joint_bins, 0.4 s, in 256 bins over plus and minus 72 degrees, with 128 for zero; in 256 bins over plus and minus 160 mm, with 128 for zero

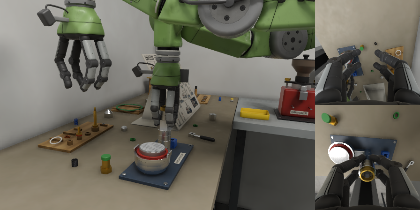R joints -48 1 61 42 132 131 -111, 399 153 106, 0 0 -100, 36 -93 0, 8, tips 19 -12 145, 18 12 145, -18 11 144, -18 -12 144. L joints 18 -9 83 43 109 160 -85, 495 332 211, 0 0 -100, 100 5 0, 32, tips 18 24 146, 18 -24 147, -18 -24 146, -18 24 147. Torso joints 798. Base. Camera 64 663 287, 56 -79 -22, -81 -58 3

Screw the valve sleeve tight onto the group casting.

128 130 124 132 127 131 153 0 128 129 128 128 127 127 128 127 127 128 129 128 128 128 128 128 128 128 128 64 128 128 128 128 128 128 128 128 128 128 128 128 128 128 128 128
